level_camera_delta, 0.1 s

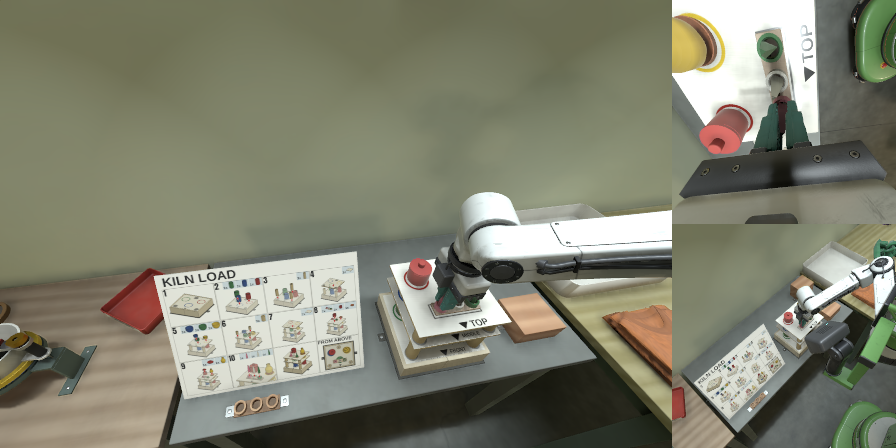R 235 480 291, 0 100 0, 17 0 -99, 12. Base. Camera 1487, 0 67 75, 100 0 0

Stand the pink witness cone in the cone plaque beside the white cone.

R500505501500500500513 B500500500
